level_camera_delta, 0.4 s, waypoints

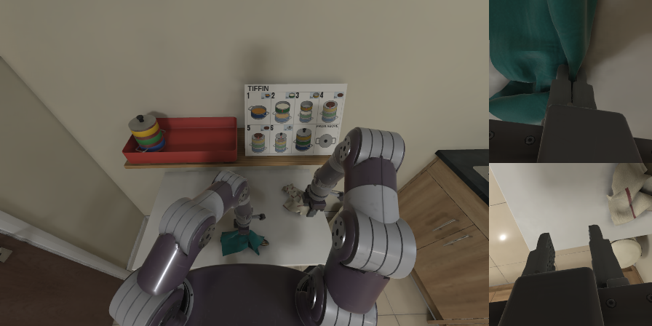R 277 718 375, 1 100 0, 0 0 100, 40. L -5 922 359, -1 100 -1, 0 1 100, 6. Base. Head 0 48. Camera 952, 0 74 67, 100 0 0

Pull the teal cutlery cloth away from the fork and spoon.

R500500500500500500500 L500501501500500500516 B500500500
